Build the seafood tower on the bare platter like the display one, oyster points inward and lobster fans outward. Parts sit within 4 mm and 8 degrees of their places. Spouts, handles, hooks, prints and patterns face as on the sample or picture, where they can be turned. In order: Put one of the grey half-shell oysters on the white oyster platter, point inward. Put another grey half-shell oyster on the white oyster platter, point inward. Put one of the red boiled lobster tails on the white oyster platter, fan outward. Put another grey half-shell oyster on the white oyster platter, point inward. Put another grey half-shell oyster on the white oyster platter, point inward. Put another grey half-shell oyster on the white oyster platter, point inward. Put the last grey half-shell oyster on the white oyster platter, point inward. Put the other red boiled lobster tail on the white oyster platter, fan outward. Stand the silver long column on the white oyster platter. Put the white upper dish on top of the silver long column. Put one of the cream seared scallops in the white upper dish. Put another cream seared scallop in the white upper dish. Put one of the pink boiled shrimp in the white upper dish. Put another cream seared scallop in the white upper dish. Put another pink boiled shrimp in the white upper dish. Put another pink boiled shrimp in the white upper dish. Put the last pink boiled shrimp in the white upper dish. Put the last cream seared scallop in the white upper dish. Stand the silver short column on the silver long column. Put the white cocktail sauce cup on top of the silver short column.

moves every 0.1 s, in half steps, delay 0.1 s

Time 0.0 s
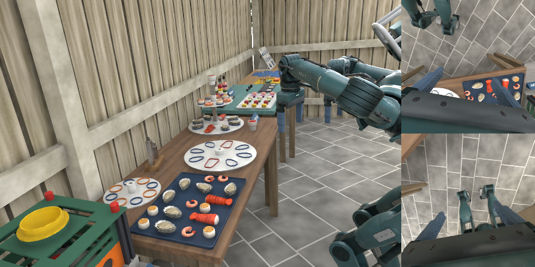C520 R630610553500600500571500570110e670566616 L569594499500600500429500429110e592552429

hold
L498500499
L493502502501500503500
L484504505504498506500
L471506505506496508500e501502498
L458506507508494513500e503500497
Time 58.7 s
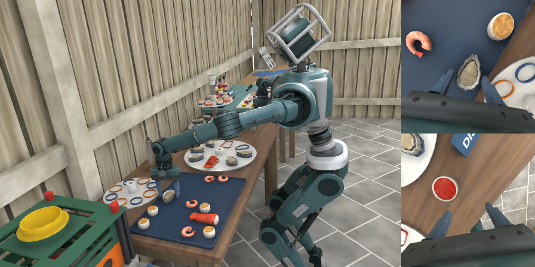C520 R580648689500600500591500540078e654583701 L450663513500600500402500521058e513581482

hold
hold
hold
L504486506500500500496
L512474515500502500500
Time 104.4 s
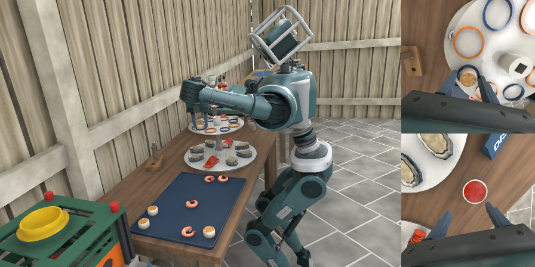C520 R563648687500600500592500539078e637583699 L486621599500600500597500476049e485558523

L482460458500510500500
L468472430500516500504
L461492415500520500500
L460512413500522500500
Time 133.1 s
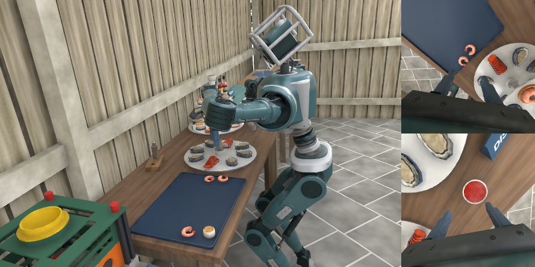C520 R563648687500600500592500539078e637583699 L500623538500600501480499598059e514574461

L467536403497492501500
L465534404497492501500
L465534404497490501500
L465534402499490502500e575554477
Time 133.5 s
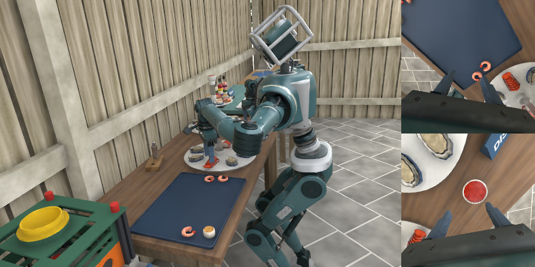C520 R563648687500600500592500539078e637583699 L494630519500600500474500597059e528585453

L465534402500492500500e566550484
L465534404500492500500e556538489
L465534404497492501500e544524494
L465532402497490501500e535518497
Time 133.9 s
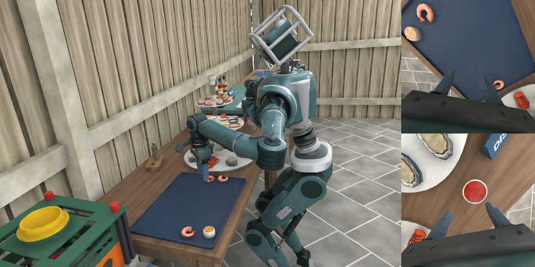C520 R563648687500600500592500539078e637583699 L486639495500600501467499594059e545597449

L463532401497490501500e526514498
L465534402497492501500e517508499
L465536402499492502500e511504499
L465538404499490502500e500498500
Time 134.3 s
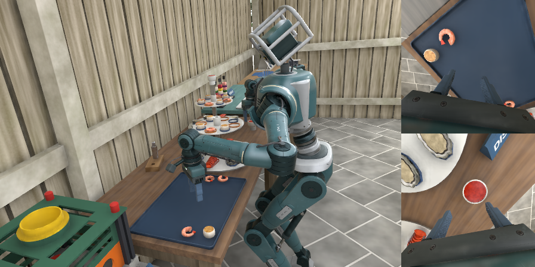C520 R563648687500600500592500539078e637583699 L479646473500600500461500592059e550599448

L466538411497492501500e494496500
L473534430497494501500
L482528454
L489516477499498502500
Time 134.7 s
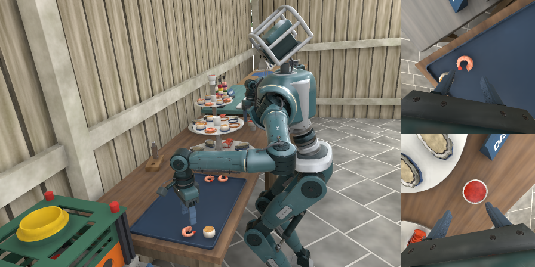C520 R563648687500600500592500539078e637583699 L474655456500600500456500590059e548598448

hold
L498500499
hold
hold
L501518503500498500500
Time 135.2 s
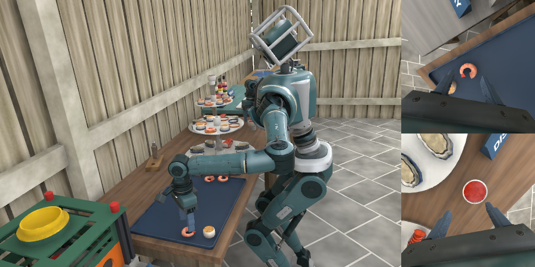C520 R563648687500600500592500539078e637583699 L473656454500600500455500589059e548598448

L501538504500496500500
L499538502500496500500
L500530500e497504501
L502518501e497506501
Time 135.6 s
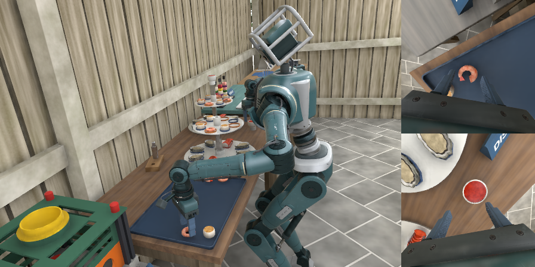C520 R563648687500600500592500539078e637583699 L473663455500600500453500588059e547598448

Le502504501
hold
L500500500500500500482
hold
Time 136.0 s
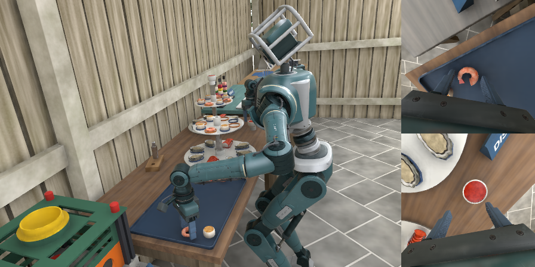C520 R563648687500600500592500539078e637583699 L473664455500600500453500588059e547598448

hold
hold
hold
hold
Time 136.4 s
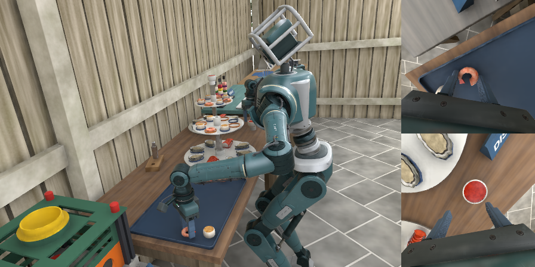C520 R563648687500600500592500539078e637583699 L473664455500600500453500588043e547598448

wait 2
L502484507500504500497
L507468517500510500500
L515458539500520500500
L520452559500528500500
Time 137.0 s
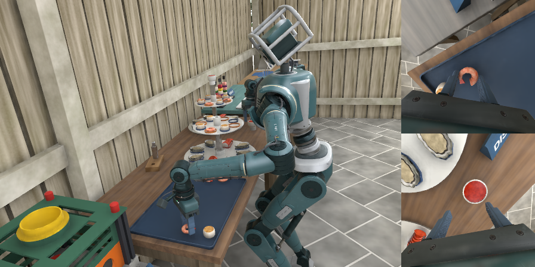C520 R563648687500600500592500539078e637583699 L474660457500600500458500591042e549598448

L523452571500534500500e506504500
L526458574500538500500e499506502
L525464576500538500500e496500501
L525466578501538498500e487492500
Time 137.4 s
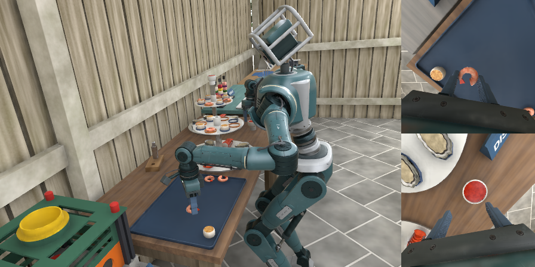C520 R563648687500600500592500539078e637583699 L479650473499600500484500599042e550598448

L525466578501538498500e483492501
L527468578500538500500e480494502
L527468578500538500500
L527468578501536498500
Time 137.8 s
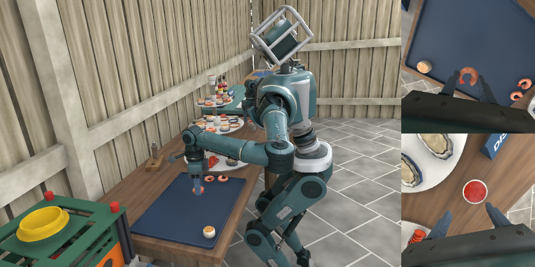C520 R563648687500600500592500539078e637583699 L485642491499600500514501599042e545596448

L527470578501536498500
L526468580500538500500
L527468583502538501500
L527468583503536499500
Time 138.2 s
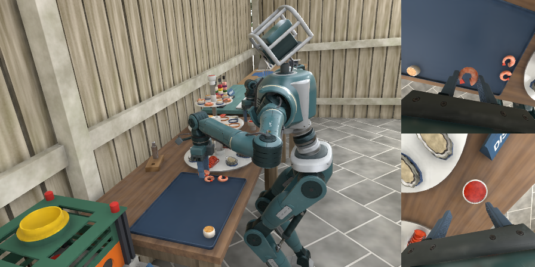C520 R563648687500600500592500539078e637583699 L490635509500600499541501591042e534589450

L529468583501536498500
L531468584500538500500
L531466584500538500500
L532466582501538498500e430432551
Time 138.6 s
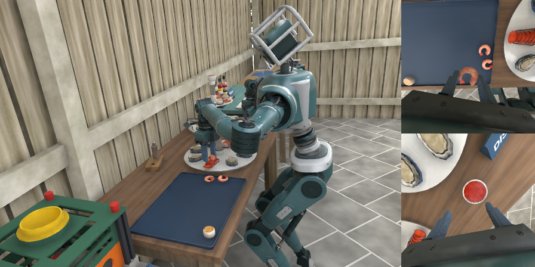C520 R563648687500600500592500539078e637583699 L497628528500600499566501575042e518578458

L534468583503538499500
L534466583502536501500
L535468583500536500500
L535468583500538500500
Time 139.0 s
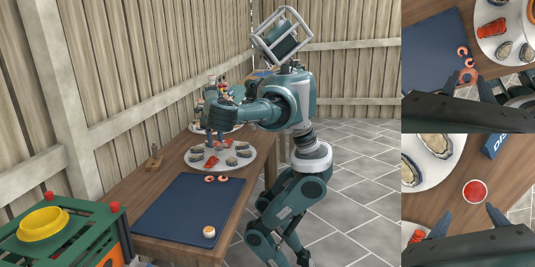C520 R563648687500600500592500539078e637584699 L503621544500600500583501556042e507566469

L535468583503538499500
L536466582503536499500
L535466579501536498500e474448590
L535468577500538500500
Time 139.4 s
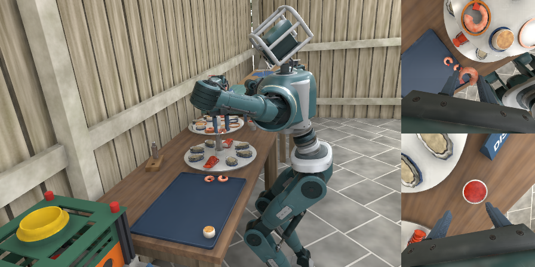C520 R563648687500600500592500539078e637583699 L512613564500600500596500527042e495550494

L535468577502538501500
L536470575503536499500
L536476575501538498500
L535484573500538500500
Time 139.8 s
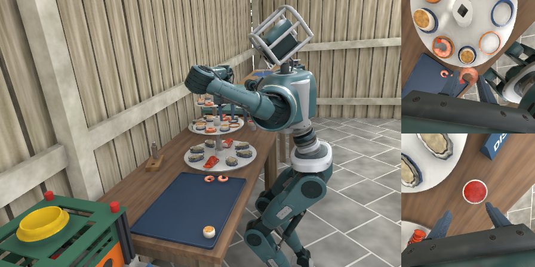C520 R563648687500600500592500539078e637583699 L519607580500600500600500502042e493545510

L533504572502536501500e503490587
L529526565502534501500
L520540542500524500500
L508544520501510498500
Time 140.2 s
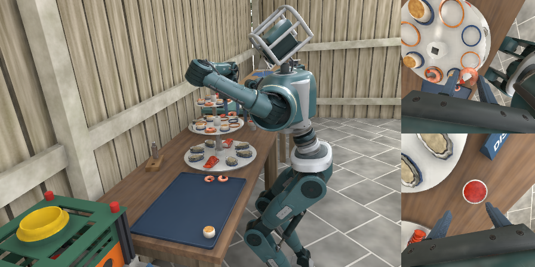C520 R563648687500600500592500539078e637583699 L527608595500600500596500474042e493543529

L502528507
L500510500
hold
L500500500
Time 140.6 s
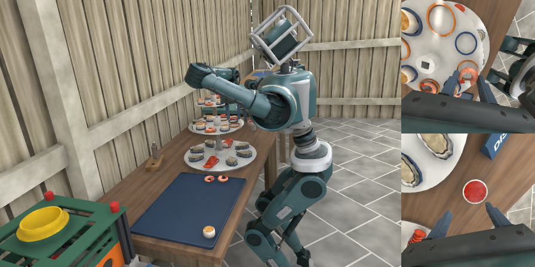C520 R563648687500600500592500539078e637583699 L528614598500600500595500469042e491546533

hold
hold
L498518499
L496534499
L498532499
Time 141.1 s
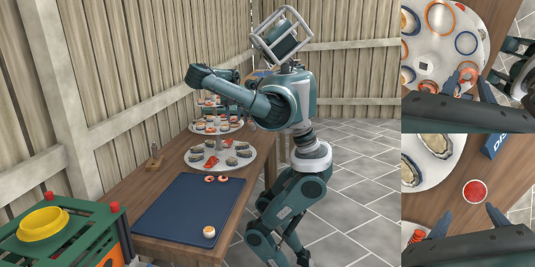C520 R563648687500600500592500539078e637583699 L528618598500600500595500469042e491548534

L500520500
L500512500
L500506500500500500512
hold
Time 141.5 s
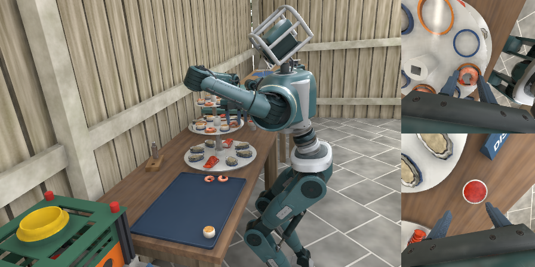C520 R563648687500600500592500539078e637583699 L528621598500600500595500470044e490549535

hold
hold
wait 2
L497478495
L492456487500498500500
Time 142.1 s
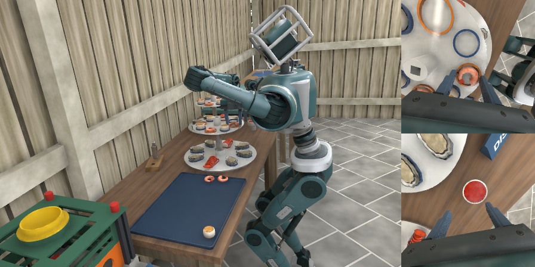C520 R563648687500600500592500539078e637583699 L528621598500600500595500469054e490549534

L475448460500496500500
L459454434500494500500e504488406
L450474416500494500500
L447494406499494502500
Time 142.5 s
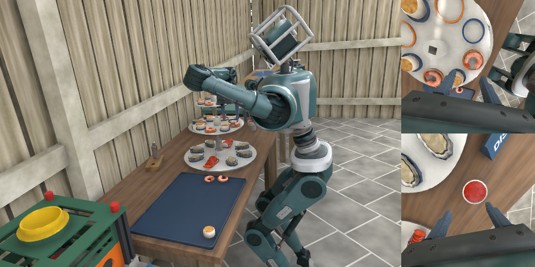C520 R563648687500600500592500539078e637583699 L521610587500600501596500473054e491547515

L448510404499494502500
L449518405498494499500
L454522403498494499500
L457524401500494500500e544550388
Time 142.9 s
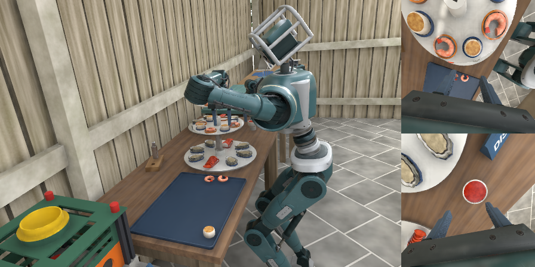C520 R563648687500600500592500539078e637583699 L510612566500600501597500477054e495557489

L461526401500494500500
L468528401497496501500
L472536400497496501500
L476540401499494502500
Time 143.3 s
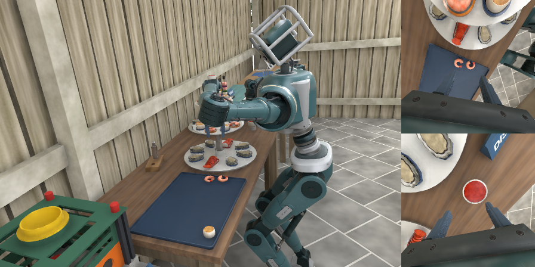C520 R563648687500600500592500539078e637583699 L503617546500600501598500481054e505567471

L479548404499494502500
L482556408498496499500
L487568418498496499500
L488578429499496502500
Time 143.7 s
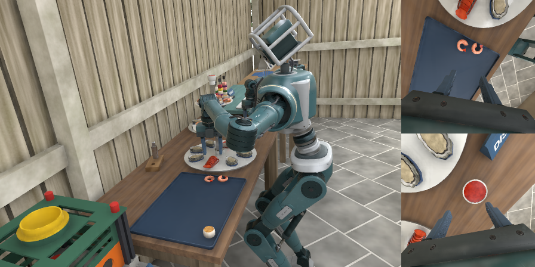C520 R563648687500600500592500539078e637583699 L498630522500600501599500485054e529585452

L491588444499496502500e563532481
L494594460e542518489
L497580478e518508497
L499558491
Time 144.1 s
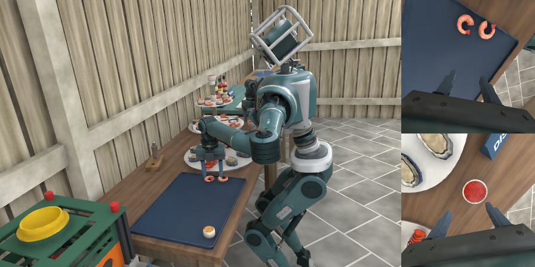C520 R563647687500600500592500539078e637583699 L497650511500600500599500487054e539590449

L499528497
L500508500
L500500500
hold
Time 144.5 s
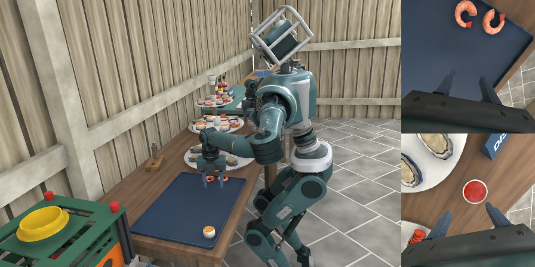C520 R563648687500600500592500539078e637583699 L496655510500600500599500487054e539590449

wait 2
B500498500
B500493500
B500486500
B500479500
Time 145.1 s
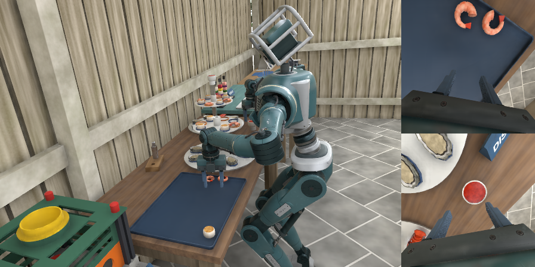C520 R563647689500600500592500539078e638583702 L497655512500600500599500487054e540590452

B500473500
B501470500
B501468500
B500468500
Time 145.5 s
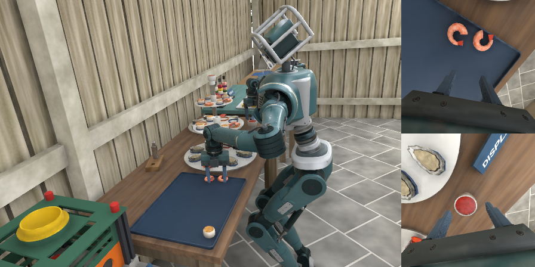C520 R568648700500600500592500539078e642583714 L502655524500600500599500487054e545590464

B500470500
B500474500
B500480501
B500486501
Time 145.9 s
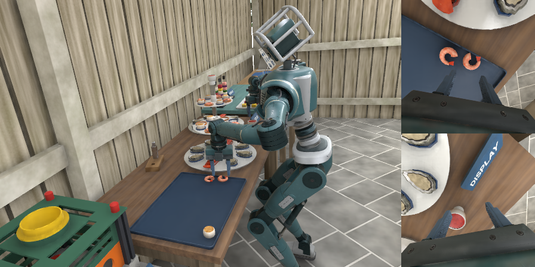C520 R572648712500600500592500539078e647583725 L506655536500600500599500487054e549590475

B500493500
hold
hold
hold
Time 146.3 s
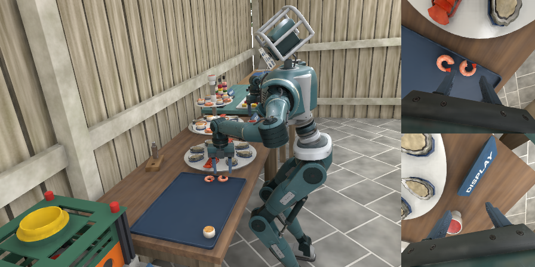C520 R573648715500600500592500539078e647583727 L507655538500600500599500487054e550590477

hold
L500504500
L498522499500498500500
L496538501
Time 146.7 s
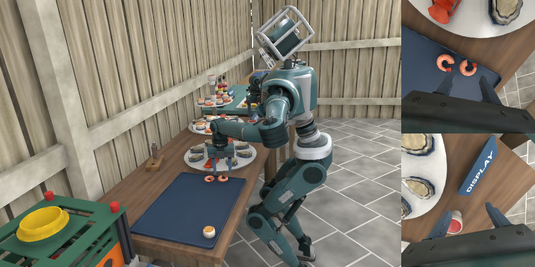C520 R573648715500600500592500539078e647583727 L507656538500600500599500488054e549589477

L496540501500498500500
L498532499
L500518500
hold
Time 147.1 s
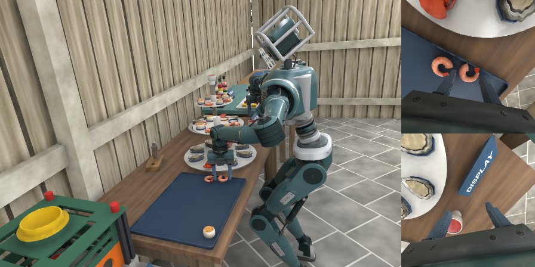C520 R573648715500600500592500539078e647583727 L507664538500600500599500489054e547588477

hold
L500498500500500500487
hold
L500500500
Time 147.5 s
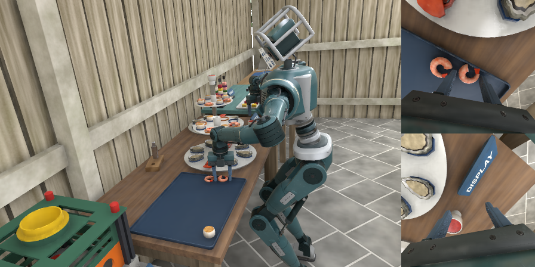C520 R573648715500600500592500539078e647583727 L507664538500600500599500489049e547588477

hold
hold
hold
L500482500500500500497
L500460500
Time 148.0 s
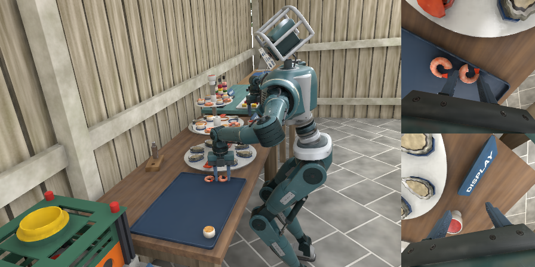C520 R573648715500600500592500539078e647583727 L507663538500600500599500489042e547588477

L499432504
L497408509
L495398515
L494396523
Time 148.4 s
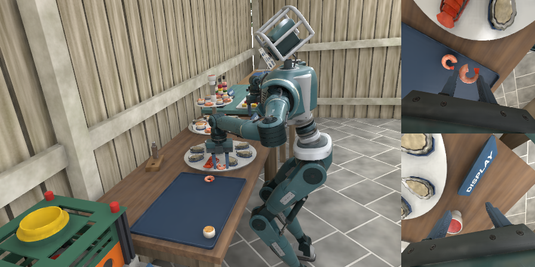C520 R573648715500600500592500539078e647583727 L506644540499600500599501489042e548588477

L492398535
L489402545
L485410558498500499500
L481420570
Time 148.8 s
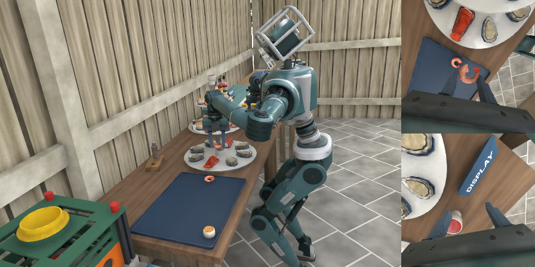C520 R573648715500600500592500539078e647583727 L504625548499600500599501489042e539584480

L479432582
L476446591e418438570
L476462597e425438578
L475472601e431448587
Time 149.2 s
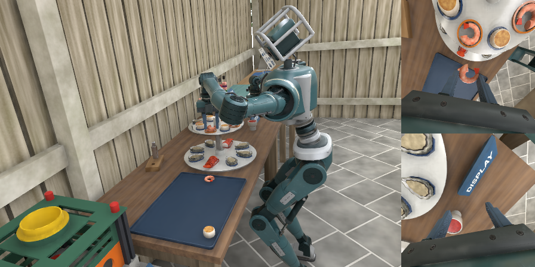C520 R573648715500600500592500539078e647583727 L498610569500600500599500489042e516568498

L473482605e437458593
L473490605e448464594
L472494604
L472498604
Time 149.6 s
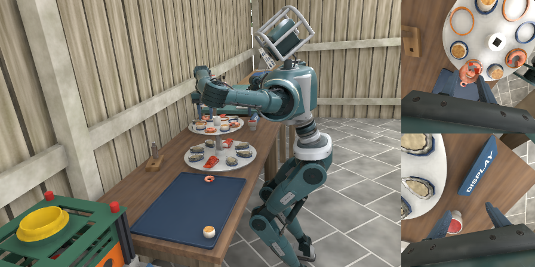C520 R573648715500600500592500539078e647583727 L492607593500600499599500489042e503560519

L472508604
L474520597
L481530570
L488536536502498501500
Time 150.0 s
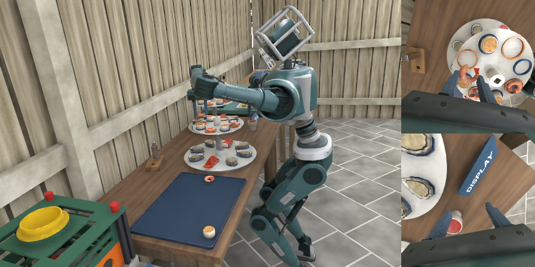C520 R573648715500600500592500539078e647583727 L487611613500600499599500489042e497559539

L493526515
hold
hold
hold
hold
